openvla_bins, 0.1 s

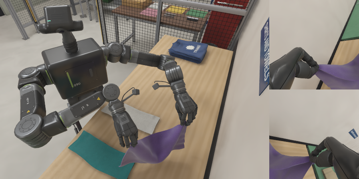R -5 217 665, 17 87 47, 44 36 -82, 0, tips 15 42 125, 21 47 125, 8 51 125, -12 47 121, -27 49 109. L 219 149 733, 11 88 46, -31 -41 86, 0, tips 15 -44 123, 21 -48 125, 4 -55 128, -12 -47 121, -27 -49 110. Base. Camera 1761, 0 -69 -72

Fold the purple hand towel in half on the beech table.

128 128 128 128 128 128 0 128 128 128 128 128 128 128 128 128 128 128 128 128 128 128 128 128 128 128 128 128 0 128 128 128 128 128 128 128 128 128 128 128 128 128 128 128 128 128 128
